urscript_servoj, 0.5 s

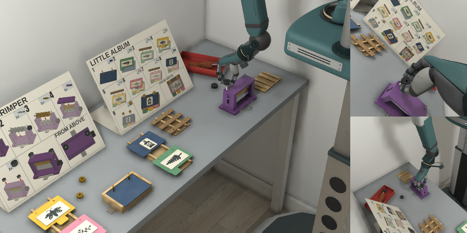R joints -7 72 124 -53 0, 440 64 131, 0 0 -100, 99 12 0, 20, tips 16 29 124, 24 64 126, 6 64 125. Torso joints 936. Base. Camera -638 1428 1280, 56 -56 -61, -72 -70 -1
servoj([-0.1260, 1.2493, 2.1715, -0.9236, 0.0015])
rq_move(201)
set_thumb([0.016, 0.029, 0.124])
set_index([0.024, 0.064, 0.126])
set_middle([0.006, 0.064, 0.125])
set_torso([0.936])
set_base([0.000, 0.000, 0.0000])

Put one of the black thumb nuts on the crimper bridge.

servoj([-0.1259, 1.3108, 2.1421, -0.9911, 0.0003])
rq_move(240)
set_thumb([0.016, 0.044, 0.119])
set_index([0.023, 0.055, 0.123])
set_middle([0.006, 0.056, 0.123])
set_base([0.000, 0.000, -0.0001])
